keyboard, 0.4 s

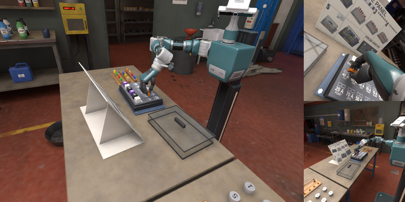R -3 455 825, 1 100 1, -89 1 -46, 4, tips 15 35 124, 23 54 126, 6 55 125, -10 43 56, -22 42 51. Base. Camera 545, 3 53 85, 100 -5 0

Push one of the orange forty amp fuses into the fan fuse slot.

> f8 x4
